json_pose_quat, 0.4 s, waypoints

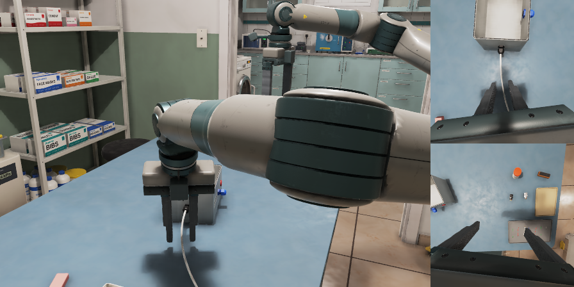R 705 -155 215, 0 0 -100, 0 -100 0, 128. L 658 385 39, 13 -17 -98, -79 -61 0, 34. Camera 227 910 453, 53 -79 -31, -83 -55 1
{"right": {"position": [0.705, -0.155, 0.215], "rotation": [0.001, 1.000, 0.000, -0.001], "gripper": 0.128}, "left": {"position": [0.658, 0.385, 0.039], "rotation": [0.047, 0.893, -0.437, 0.098], "gripper": 0.034}}

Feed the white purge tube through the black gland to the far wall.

{"right": {"position": [0.706, -0.155, 0.215], "rotation": [0.000, 1.000, -0.001, -0.001]}, "left": {"position": [0.642, 0.404, 0.036], "rotation": [0.049, 0.905, -0.410, 0.104]}}
